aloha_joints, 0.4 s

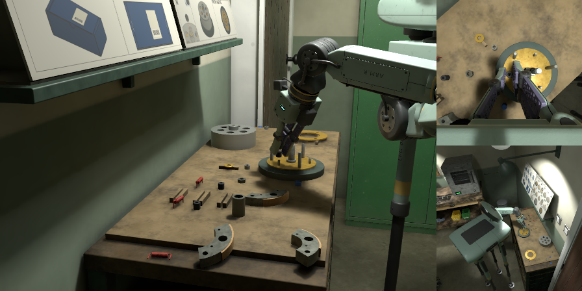R joints -84 102 64 137 54 71 18, 539 -51 942, 12 -45 -88, -97 -26 0, 13. Torso joints 582. Camera 995 932 1244, -28 -92 -27, -95 30 -1
[-1.465, 1.780, 1.113, 2.389, 0.942, 1.247, 0.315, 0.11, 0.582]

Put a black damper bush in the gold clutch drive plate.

[-1.467, 1.778, 1.118, 2.394, 0.947, 1.245, 0.314, 0.06, 0.582]
